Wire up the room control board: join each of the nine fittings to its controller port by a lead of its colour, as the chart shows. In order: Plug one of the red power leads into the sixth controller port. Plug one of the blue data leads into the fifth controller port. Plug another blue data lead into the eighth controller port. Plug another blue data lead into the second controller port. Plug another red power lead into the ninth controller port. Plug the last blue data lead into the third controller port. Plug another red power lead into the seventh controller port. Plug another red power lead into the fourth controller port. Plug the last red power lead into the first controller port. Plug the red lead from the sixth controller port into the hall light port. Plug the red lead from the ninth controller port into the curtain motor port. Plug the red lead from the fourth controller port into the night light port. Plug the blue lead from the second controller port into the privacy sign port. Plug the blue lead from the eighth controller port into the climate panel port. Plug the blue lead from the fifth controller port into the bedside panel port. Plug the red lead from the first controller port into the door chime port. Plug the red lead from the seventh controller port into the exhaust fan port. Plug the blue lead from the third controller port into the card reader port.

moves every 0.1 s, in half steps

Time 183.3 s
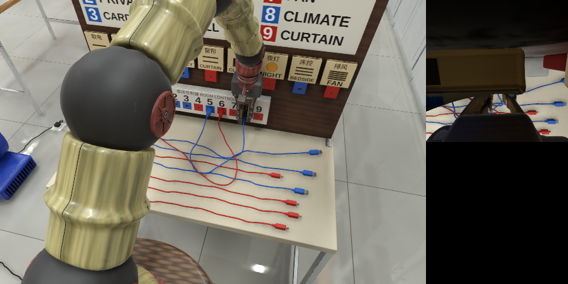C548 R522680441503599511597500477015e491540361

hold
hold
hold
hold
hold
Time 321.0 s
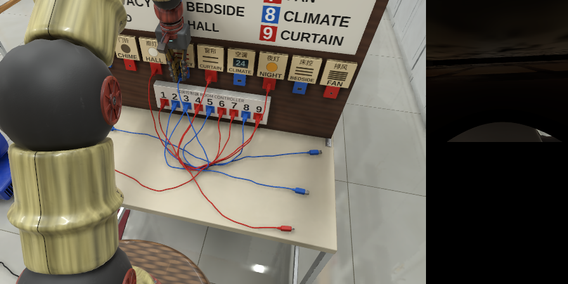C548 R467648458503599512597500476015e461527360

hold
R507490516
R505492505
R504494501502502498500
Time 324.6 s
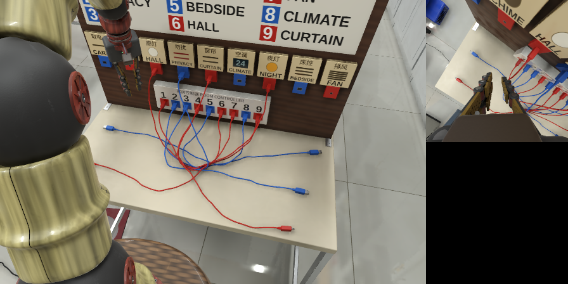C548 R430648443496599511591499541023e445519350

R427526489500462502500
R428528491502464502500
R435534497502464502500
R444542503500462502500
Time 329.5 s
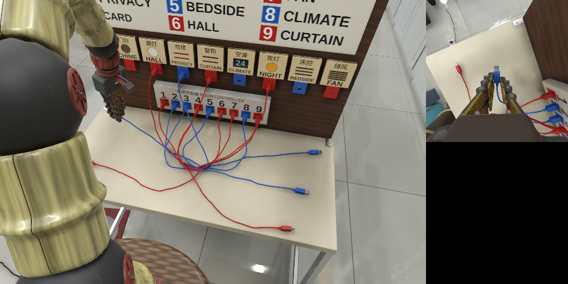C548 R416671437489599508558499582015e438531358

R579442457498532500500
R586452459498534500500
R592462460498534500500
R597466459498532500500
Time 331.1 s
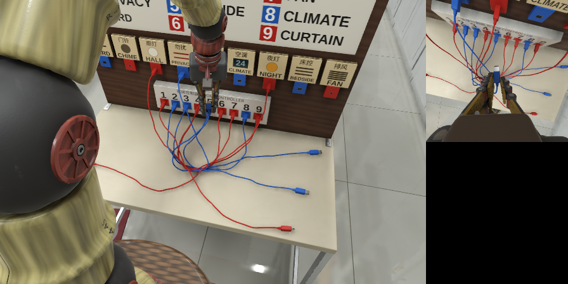C548 R494646417499599512600501500015e472507332

R583500562500532498500
R578500566502530498500
R566500563502524498500
R553500560502518498500
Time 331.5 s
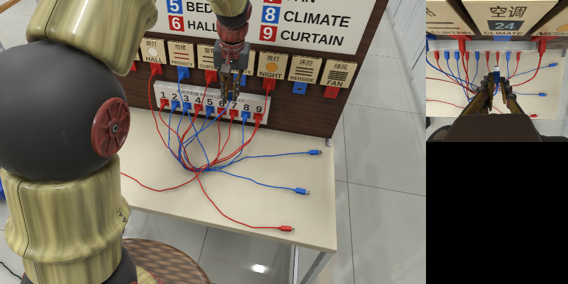C548 R509647431502599512598501480015e479514342

R536504553502510498500
R522504543500506498500
R512502531
R504498519
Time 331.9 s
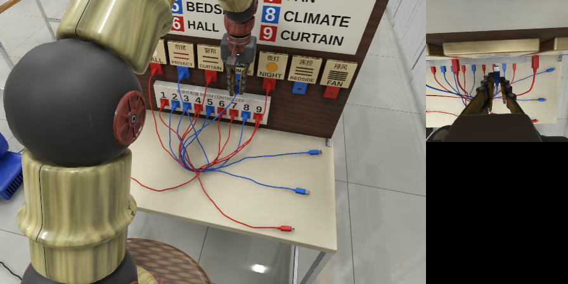C548 R513648440503599512597500476015e482521348

R501498506
R500498500
hold
hold
hold
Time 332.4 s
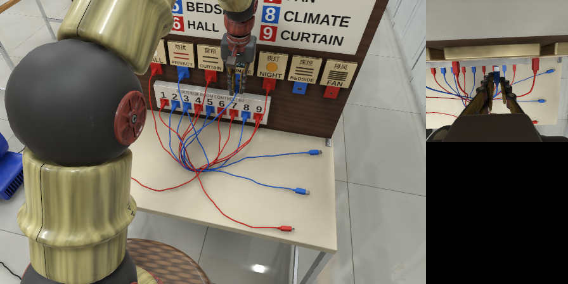C548 R513648440503599512597500476015e482521349

hold
hold
R498496498
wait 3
R500496500
R501496506
R500496508
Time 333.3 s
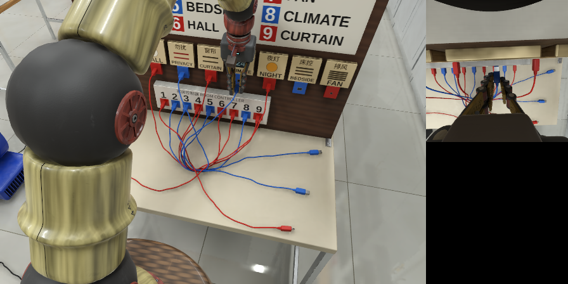C548 R513648441503599512597500476015e482522350

R502496509
R502496509
R502496509502500500500
R502496509
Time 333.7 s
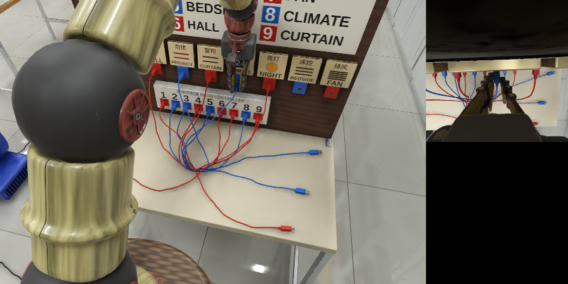C548 R514648444503599512597500476015e483523351

R502494509
R502494509
R504496511
R503494513504500499500
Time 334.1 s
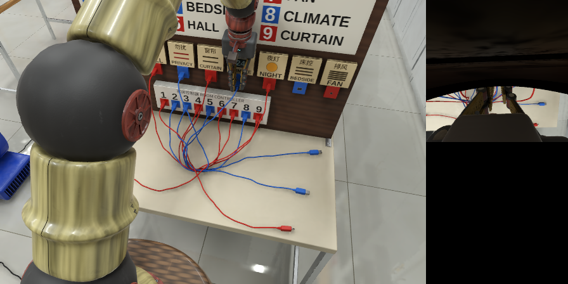C548 R514648445503599512597500476015e483524352

R505494515
R505492515
R505492517507500497500
R506492520
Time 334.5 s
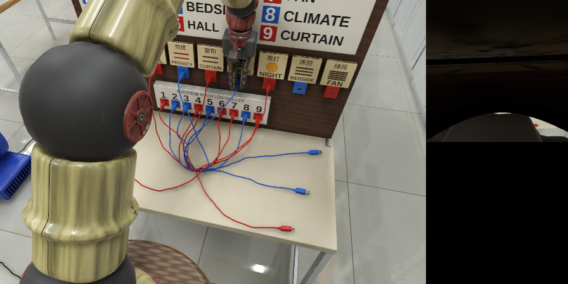C548 R514648447503599513597500476015e484525353

hold
hold
R503492507504500499500
R502494502502500500500
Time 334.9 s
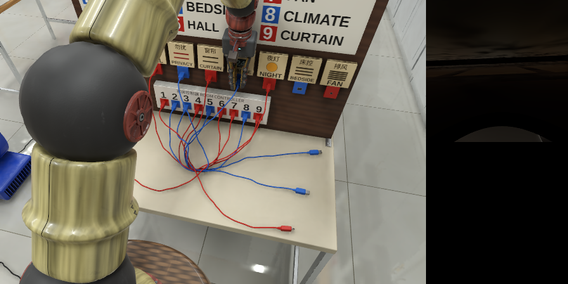C548 R515648447503599513597500476015e484526354

R500496498500500500500
R499498494498500500500
R500498492
hold
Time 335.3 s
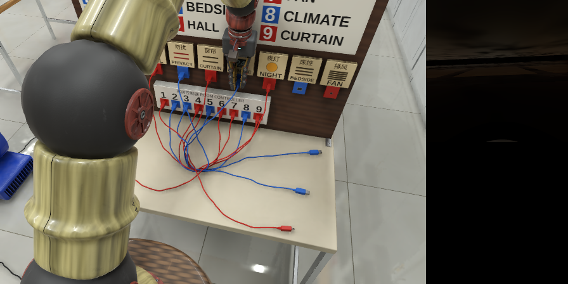C548 R515648447503599512597500476015e483525353

R500500492498500502500
hold
hold
R501496496500500500500
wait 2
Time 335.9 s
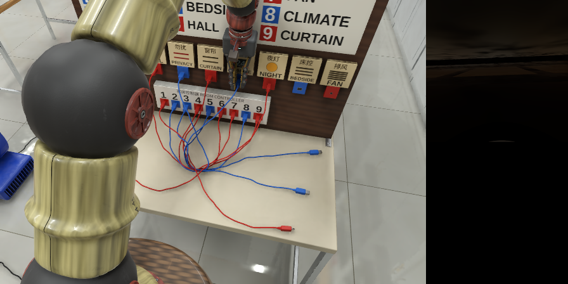C548 R515648447503599512597500476015e484525353

hold
R500496498
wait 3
R501496496500500500510
R501496496500500500508
hold
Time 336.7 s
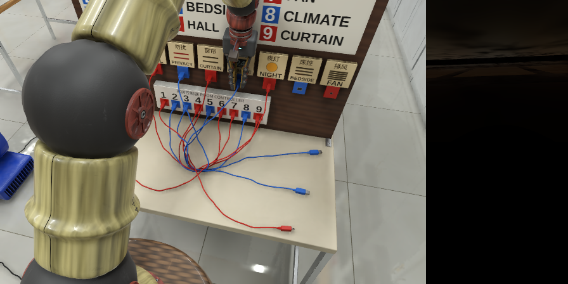C548 R515648447503599512597500476018e484525353

hold
hold
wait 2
R497492493
R499484487500502500500
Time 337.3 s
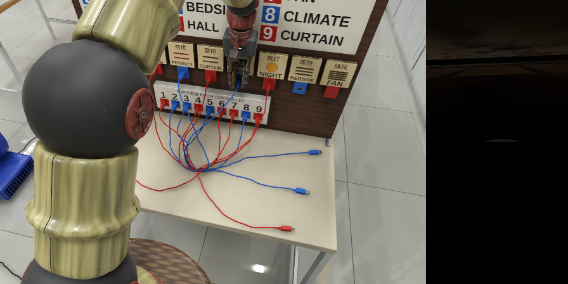C548 R515648447503599512597500476023e484525353

R501474474500506500500
R506468460498510500500
R516466442500518500500
R527472428500526500500
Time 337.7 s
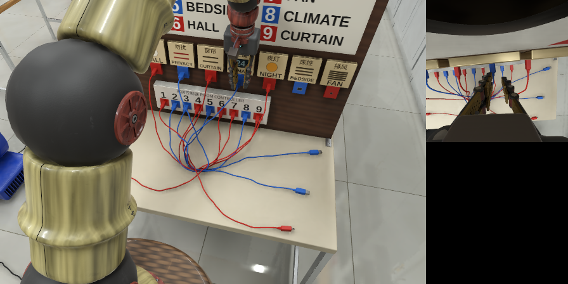C548 R515643441503599511596500471023e483519347

R545486422500532500500
R559502425498536500500
R572520429498538502500
R581530435500538500500
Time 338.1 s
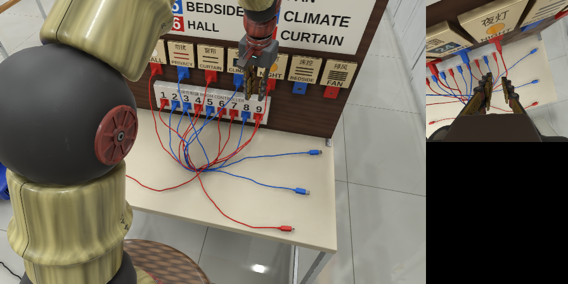C548 R528643424506599510584501446023e487514339

R585536436500538500500
R585534438498536500500
R585532438498536498500
R584534440500538498500
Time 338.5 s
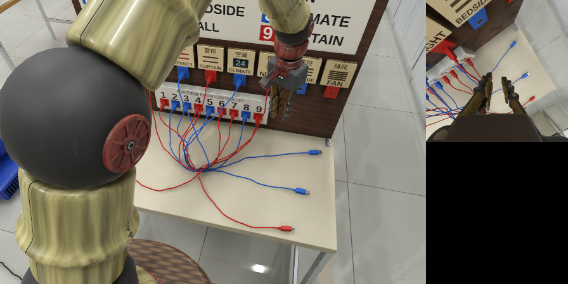C548 R546651411508599508566501425023e496517336

R580540451500538498500
R576546467498538498500
R569556492498538498500
R562562515500536498500
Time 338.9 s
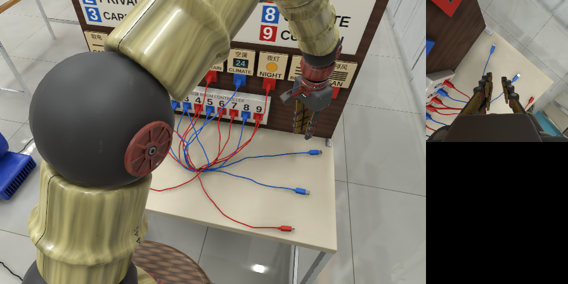C548 R563661404510599505543501409023e506525338

R554570536500536498500
R549574547500536498500
R543578548500534498500
R538578545501530496500
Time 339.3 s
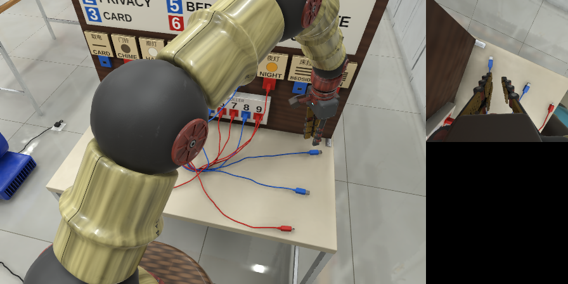C548 R575677413510599502518500402023e516543348

R526572532501522496500
R516560522503514496500
R506542511
R501526504502502498500
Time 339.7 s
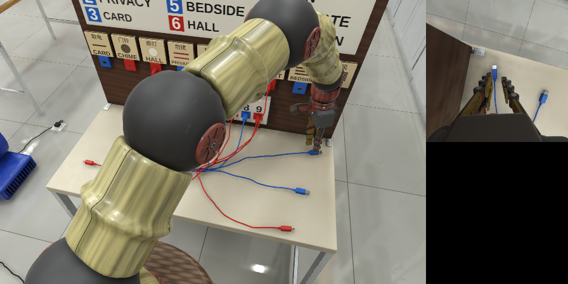C548 R579691418511599500506500400023e520557353

R498510502
hold
hold
hold
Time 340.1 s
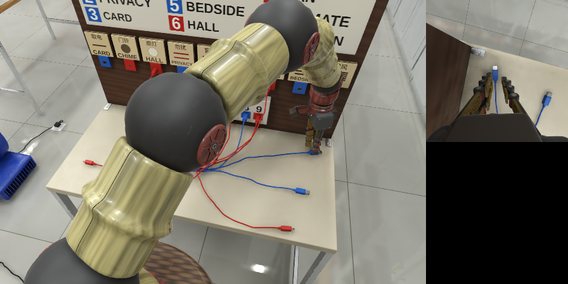C548 R579693418512599501505500400023e520558354

hold
hold
R496494499
hold
hold
R496496497
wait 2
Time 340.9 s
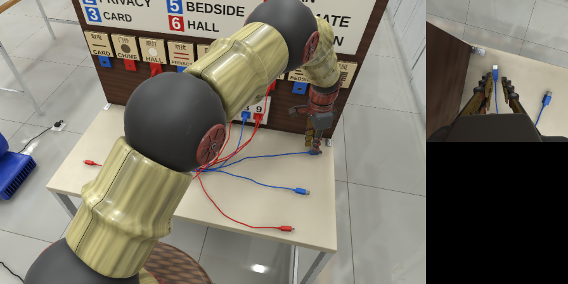C548 R579693419512599501505500400023e520558354

R498500500
R498506502500502500500
R497514504500504500500
R497518504
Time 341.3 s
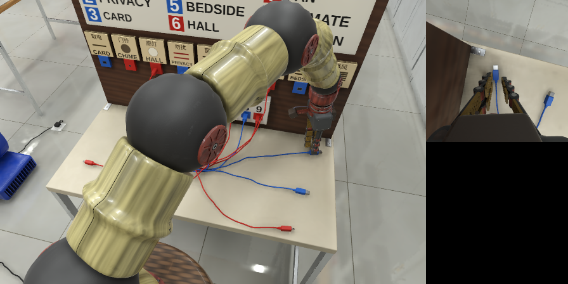C548 R579695419512599501504500400023e520560355

R498522502500502498500
R498520502
R498512500
R498506500
